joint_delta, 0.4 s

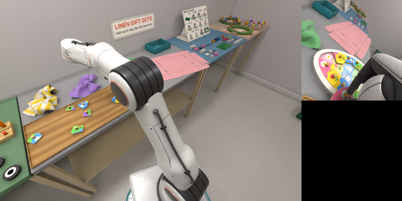R joints -27 28 76 -73 107 75, 656 138 86, 1 -6 -100, 23 -97 6, 0, tips 22 53 176, 23 81 178, 9 64 89, -14 60 80, -31 60 72. Torso joints 357. Base. Camera 17 132 583, 64 -21 -74, -31 -95 0

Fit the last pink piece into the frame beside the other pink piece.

R586549425534361414500t501508498i501494498m500500500r499500500l501500500 B500500500
